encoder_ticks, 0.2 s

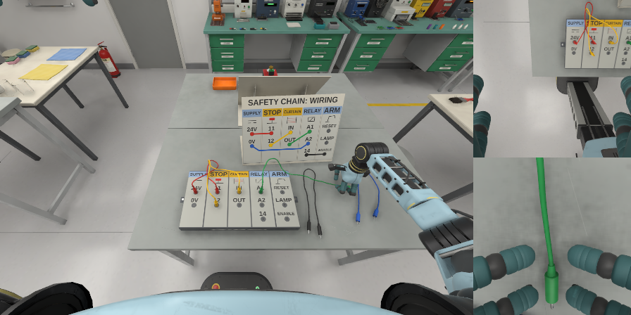R joints 29 47 -34 66 55 -78 14, 485 -436 859, 0 0 -100, 98 -19 0, 22, tips 19 -19 108, 19 19 108, -19 19 108, -19 -19 108. L joints 153 24 -138 53 -39 115 -74, 469 270 1469, 0 0 -100, 0 -100 0, 112, tips 19 66 131, 19 -66 131, -19 -66 131, -19 66 131. Torso joints 831. Base. Head 0 53. Camera 129 -1 1524, 60 0 -80, 0 -100 0
2383,2584,1658,2794,2675,1158,2206,22,19,-19,108,19,19,108,-19,19,108,-19,-19,108,3794,2316,482,2650,1609,3356,1207,112,19,66,131,19,-66,131,-19,-66,131,-19,66,131,831,0,0,2048,2049,2647

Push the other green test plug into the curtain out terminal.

2379,2566,1653,2764,2665,1186,2196,22,19,-19,108,19,17,108,-19,17,108,-19,-17,108,3794,2317,482,2650,1609,3356,1208,112,19,66,131,19,-66,131,-19,-66,131,-19,66,131,831,0,0,2048,2049,2647
